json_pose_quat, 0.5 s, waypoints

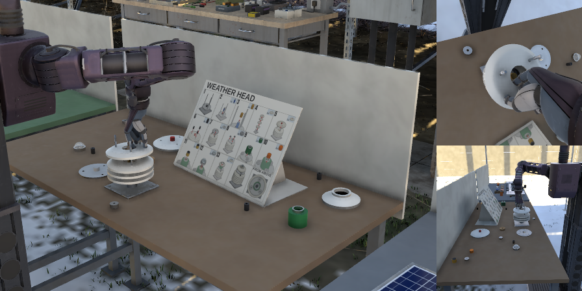R 333 -180 144, 25 -50 -83, -34 75 -56, 0, tips 13 45 101, 13 78 104, 6 36 62, -9 34 56, -19 32 49. Base. Camera -710 -1500 791, 67 65 -36, 70 -72 -1
{"arm": {"position": [0.333, -0.180, 0.144], "rotation": [0.072, -0.204, 0.934, -0.286], "gripper": 0.000, "thumb": [0.013, 0.045, 0.101], "index": [0.013, 0.078, 0.104], "middle": [0.006, 0.036, 0.062], "ring": [-0.009, 0.034, 0.056], "little": [-0.019, 0.032, 0.049]}, "base": [0.000, 0.000, 0.000]}

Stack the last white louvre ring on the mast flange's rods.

{"arm": {"position": [0.331, -0.180, 0.120], "rotation": [0.069, -0.209, 0.932, -0.289], "gripper": 0.001, "thumb": [0.013, 0.045, 0.100], "index": [0.013, 0.077, 0.105], "middle": [0.005, 0.036, 0.062], "ring": [-0.009, 0.033, 0.056], "little": [-0.018, 0.033, 0.050]}}
